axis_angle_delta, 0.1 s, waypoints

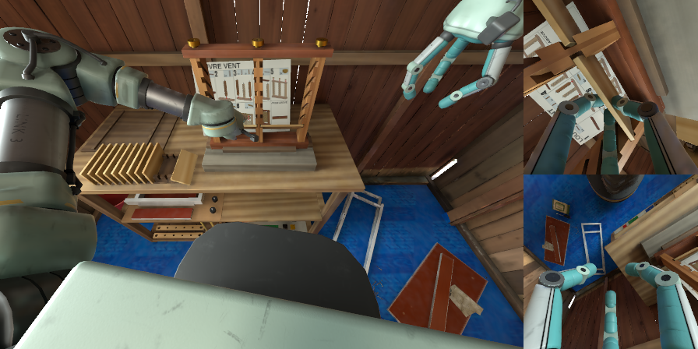R 486 -260 385, 0 -1 -100, 82 58 -1, 49, tips 0 -33 147, 28 16 147, -28 16 147. L 605 193 160, 74 10 -66, -65 -11 -75, 13, tips 0 10 147, 14 -10 147, -13 -10 147. Base. Camera 100 11 561, 60 10 -80, 16 -99 0

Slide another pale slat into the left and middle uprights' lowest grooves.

right position: 0.0 0.0 0.0; rotation: -0.96 0.26 0.06 0.1; gripper: 4.9; thumb: 0.0 -0.1 -0.1; index: 0.0 -0.1 0.0; middle: 0.0 -0.1 0.0
left position: -1.7 0.0 1.6; rotation: -0.14 0.97 0.18 0.6; gripper: 2.3; thumb: 0.0 0.6 0.0; index: 0.5 -0.3 0.0; middle: -0.6 -0.3 0.0
base: 0.0 0.0 0.0
